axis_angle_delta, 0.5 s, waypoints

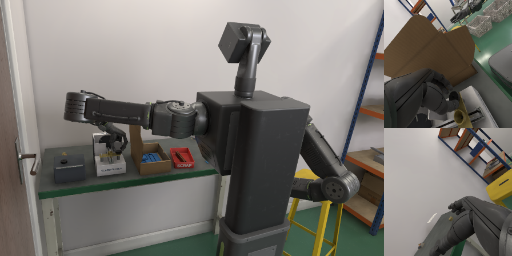R 289 -261 89, 96 28 5, 28 -96 4, 81, tips 13 -10 103, 18 89 104, 3 90 105, -11 90 102, -24 88 86. L 484 326 110, 0 1 -100, -17 98 1, 23, tips 16 -21 104, 19 -57 105, 4 -56 105, -8 -34 48, -18 -34 43. Base. Camera -691 529 653, 85 -40 -34, -40 -91 8

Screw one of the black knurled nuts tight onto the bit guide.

right position: 0.0 0.0 0.0; index: 0.0 0.0 0.0; ring: 0.0 0.0 0.0
left position: -0.1 -0.1 -0.1; rotation: 0.00 0.00 1.00 60.7; gripper: 2.7; thumb: -0.2 0.2 0.0; index: 0.0 -0.2 0.0; middle: 0.1 -0.2 0.0; ring: 0.0 -0.1 0.5; little: 0.1 0.1 0.5
base: 0.0 0.0 0.0
